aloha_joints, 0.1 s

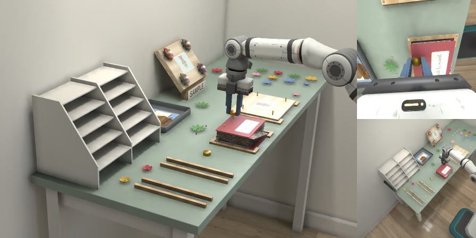R joints 17 48 51 0 81 -105, 723 -209 76, 0 0 -100, -100 4 0, 23. Torso joints 352. Base. Camera 153 1552 823, 37 -84 -39, -91 -41 3
[0.305, 0.841, 0.891, 0.000, 1.407, -1.833, 0.21, 0.352, 0.000, 0.000, 0.000]

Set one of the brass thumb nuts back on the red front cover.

[0.305, 0.844, 0.900, 0.000, 1.395, -1.833, 0.00, 0.352, 0.000, 0.000, 0.000]
